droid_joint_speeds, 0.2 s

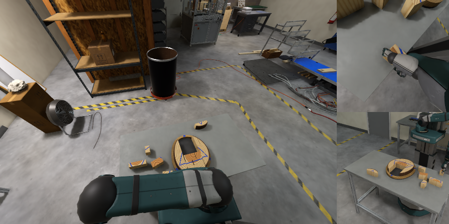R joints -90 64 118 -2 171, 70 381 33, -9 59 -80, 13 -79 -60, 0, tips 80 74 81, 23 53 77, 5 52 79. Torso joints 847. Base. Camera 17 164 976, 65 -8 -76, -12 -99 0

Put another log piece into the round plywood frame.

[0.00, 0.00, 0.00, 0.00, 0.00, 1.00, 0.019, -0.012, 0.006, 0.000, 0.000, 0.000, 0.000, 0.000, 0.000, 0.000, 0.000, 0.000, 0.00]
